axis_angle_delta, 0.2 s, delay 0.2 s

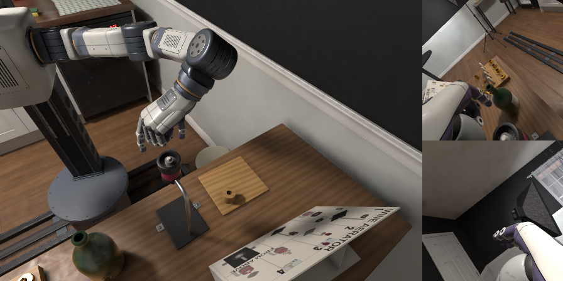R 469 89 611, 35 94 5, 84 -33 43, 96, tips 15 -12 123, 21 106 124, 4 106 125, -13 107 122, -28 104 102. L 578 471 369, 1 -6 -100, -19 98 -6, 53, tips 15 -1 124, 14 -93 125, 6 -44 70, -10 -41 61, -22 -40 55. Camera 962 463 780, -64 21 -74, 29 96 2

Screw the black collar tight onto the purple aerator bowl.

right position: 0.0 0.1 0.0; rotation: -0.31 0.12 -0.94 0.2
left position: -3.1 -0.9 1.7; rotation: -0.36 0.00 0.93 17.3; gripper: 5.2; thumb: 0.0 0.0 0.0; index: 0.0 0.1 0.0; middle: 0.0 0.0 0.4; ring: 0.0 0.0 0.3; little: 0.1 0.1 0.4
